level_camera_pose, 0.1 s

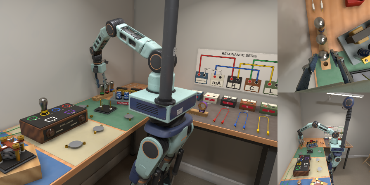R -274 435 1525, 9 98 20, 91 0 -41, 54. Base. Camera 536, 1 30 95, 100 -3 0
R431609631509598520591500459054 B500500500

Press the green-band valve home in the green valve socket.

R431609631509598520591500460054
